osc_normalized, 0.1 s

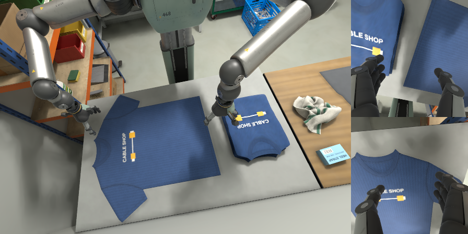R 378 -555 950, -1 0 -100, -100 1 1, 112, tips 0 -66 146, 23 63 147, 0 63 147, -23 63 147. L 529 90 1002, 0 0 -100, 19 -98 0, 111, tips 0 66 145, 23 -63 147, 0 -63 147, -23 -63 147. Base. Camera 817 -100 1709, -43 -1 -90, 18 98 -10

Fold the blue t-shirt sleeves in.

[-0.005, -0.007, -0.031, 0.000, 0.000, 0.000, -0.51, 0.000, 0.012, 0.000, 0.000, -0.021, 0.000, 0.000, -0.021, 0.000, 0.000, -0.021, 0.000, -0.044, -0.011, -0.040, 0.002, 0.001, 0.089, -0.50, 0.000, -0.013, 0.000, 0.000, 0.021, 0.000, 0.000, 0.021, 0.000, 0.000, 0.021, 0.000, 0.000, 0.000, 0.000]
